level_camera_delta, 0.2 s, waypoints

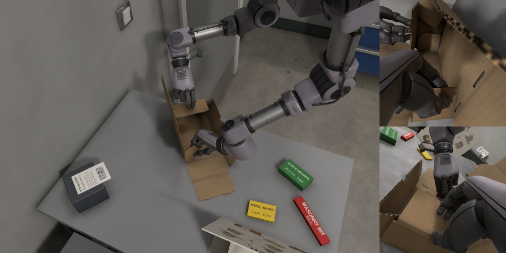R -46 913 846, 3 98 -19, 17 -19 -97, 28, tips 15 27 123, 23 69 125, 5 71 125, -11 40 65, -27 38 59. L -28 984 663, -65 75 -12, 32 12 -94, 0, tips 12 -40 123, 21 -53 125, 5 -51 124, -12 -43 56, -28 -41 51. Base. Camera 1012, -4 78 62, 100 5 0

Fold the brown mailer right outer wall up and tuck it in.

R506505503494505497516t501487501i501509500m500506500r500500501l500500501 L501503501500501501501t509464480i498521490m500517489r500501500l500501501 B500500500
